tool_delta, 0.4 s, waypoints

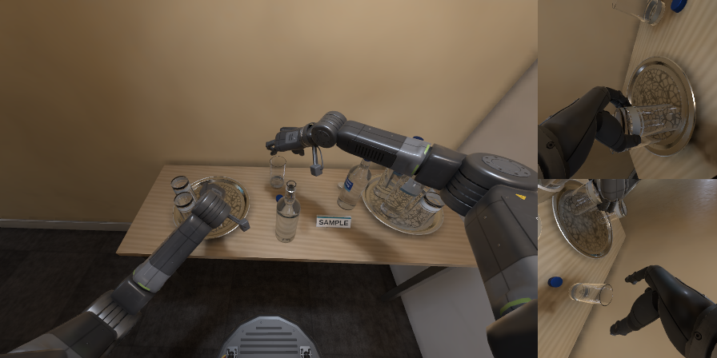R 61 456 542, 8 82 57, -99 0 15, 90, tips 15 -7 124, 23 96 127, 6 101 125, -10 40 66, -22 39 59. L -206 571 394, -55 82 14, -24 0 -97, 53, tips 15 -11 125, 24 -78 125, 6 -79 125, -10 -43 56, -22 -42 51. Base. Head 0 47. Camera 698, 0 74 67, 100 0 0

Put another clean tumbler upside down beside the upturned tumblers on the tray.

R500500500500500500501t500500500i501504499m500500500r500500500l500501500 L500500498500500500485t504450483i497526494m500525492r500500500l501500500 B500500500 E500500
